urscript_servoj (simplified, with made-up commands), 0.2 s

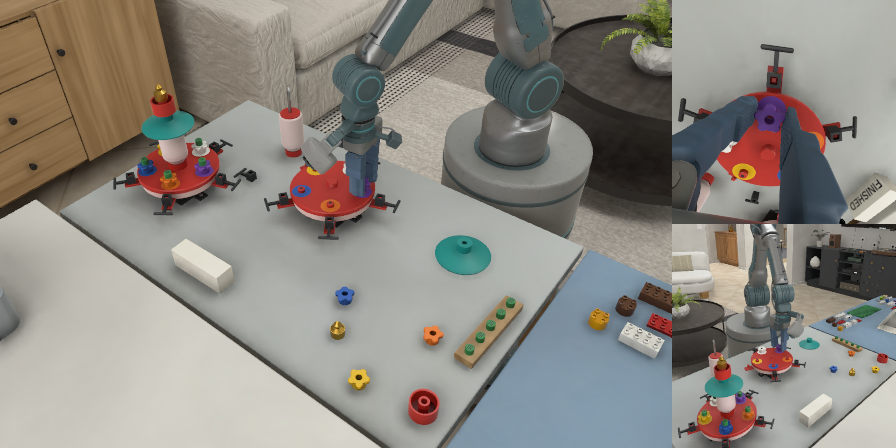R joints 23 13 126 1 39 59, 429 -158 835, 1 0 -100, 99 14 1, 34. Torso joints 35. Base. Camera 1216 465 1640, -56 -49 -67, -64 77 -3
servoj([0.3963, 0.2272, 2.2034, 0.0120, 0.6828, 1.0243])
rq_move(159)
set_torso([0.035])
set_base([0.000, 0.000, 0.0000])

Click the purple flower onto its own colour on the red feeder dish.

servoj([0.3965, 0.2389, 2.2080, 0.0121, 0.6672, 1.0242])
rq_move(255)
set_base([0.000, 0.000, 0.0002])
